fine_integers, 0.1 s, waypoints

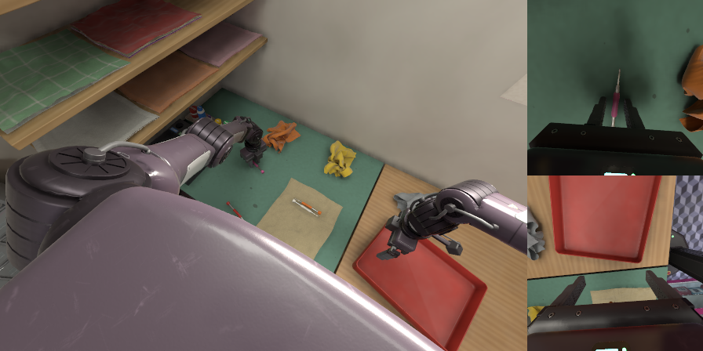R 459 -182 182, 0 0 -100, -100 0 0, 110. L 542 393 12, 0 0 -100, 97 -26 0, 32. Base. Head 35 59. Camera 112 39 839, 41 29 -86, 57 -82 0
45927,-18160,18178,22192,-22225,30,11000,54188,39312,1203,24939,19089,-27,3211,0,0,0,6076,10366

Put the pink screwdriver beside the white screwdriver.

45962,-18120,18178,22180,-22195,70,11000,54246,39268,1178,24921,19078,-6,2704,3,-54,0,6076,10366
